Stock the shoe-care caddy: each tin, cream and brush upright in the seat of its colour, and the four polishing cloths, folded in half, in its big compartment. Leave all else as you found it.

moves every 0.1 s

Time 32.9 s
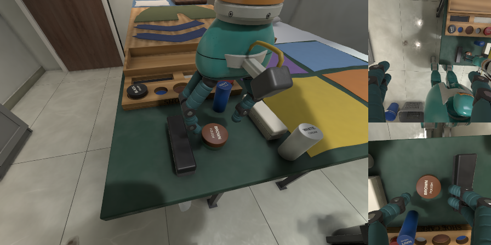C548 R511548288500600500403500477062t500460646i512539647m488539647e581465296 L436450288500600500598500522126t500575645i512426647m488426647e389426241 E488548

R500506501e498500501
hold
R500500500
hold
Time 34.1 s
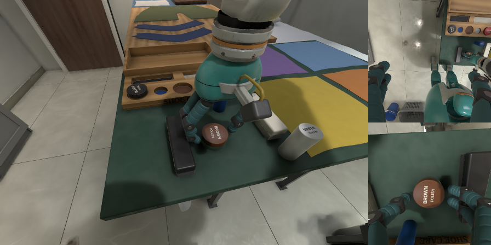C548 R511556289499600500403499477060t500460646i512538647m488538647e580469297 L436450288500600500598500522126t500575645i512426647m488426647e389426241 E488548

hold
hold
Rt500504500i500496500m500496500
Rt500505500i500495500m500495500
Rt500505500i500495500m500495500
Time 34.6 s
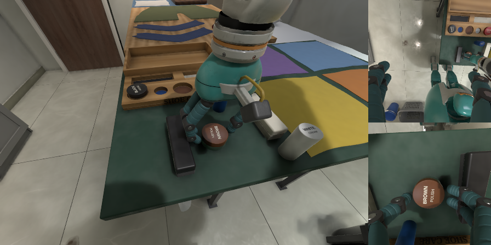C548 R515555293499600500402499479056t500463646i512536647m488536647e585468300 L440448294500600500598500520126t500575645i512426647m488426647e393424248 E488548

Rt500505500i500495500m500495500
Rt500505500i500495500m500495500
Rt500505500i500495500m500495500
Rt500499500i500499500m500495500
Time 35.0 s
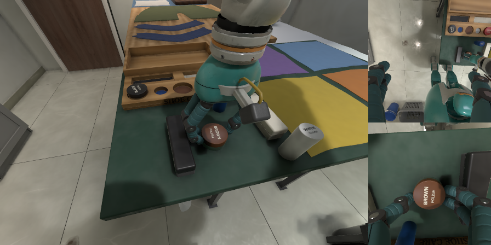C548 R511557288500600500403499477046t500467646i512531647m488530647e580470297 L436450288500600500598500522126t500575645i512426647m488426647e389426241 E488548

R500500500t500499500m500495500
Rm500495500
Rt500502500m500499500
Rt500507498i500495499m500497499
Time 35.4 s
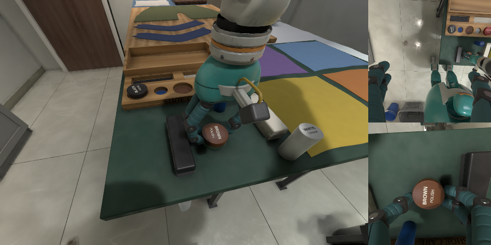C548 R511557289500600500403500477046t500466646i512531647m488527647e580470297 L436450288500600500598500522126t500575645i512426647m488426647e389426241 E488548

Rt500513497i500492498m500493498
Rt500515496i500489498m500490497
hold
Ri500489498m500489497
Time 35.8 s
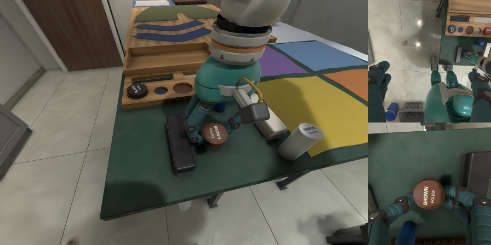C548 R511557289500600500403500477043t500468645i512530647m488526646e580470297 L436450288500600500598500522126t500575645i512426647m488426647e389426241 E488548

hold
hold
R500495500
R500489500
R500482500
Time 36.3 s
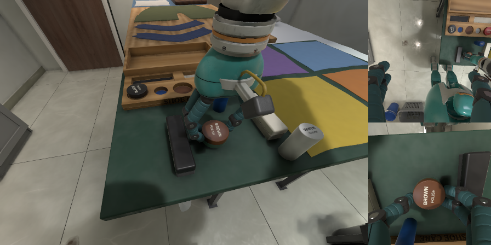C548 R511555288500600500403500477043t500468645i512530647m488526646e580468297 L436450288500600500598500522126t500575645i512426647m488426647e389426241 E488548

R499478501
R494478506
R488480513
R481486521
